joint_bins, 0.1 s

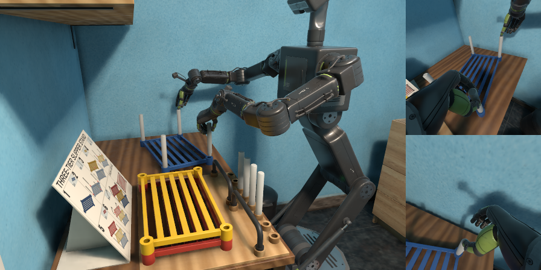R joints 32 65 -29 93 29 -89 109, 496 -552 197, 33 0 -94, 0 -100 0, 46, tips 19 16 124, 21 77 125, 4 77 125, -13 77 122, -28 80 109. L joints 67 14 -84 98 52 -51 61, 421 -149 179, -23 -36 -90, -82 57 -1, 14, tips 15 -31 124, 21 -59 125, 5 -61 125, -13 -55 122, -28 -56 109. Torso joints 460. Base. Camera 737 1049 591, -22 -92 -34, -97 24 -2

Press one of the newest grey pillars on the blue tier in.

127 128 128 128 128 128 128 123 127 128 129 128 128 128 128 128 128 128 128 128 128 128 128 128 128 128 128 128 128 128 0 128 129 129 128 128 128 128 128 128 128 128 128 128 128 128 128 128 128 128
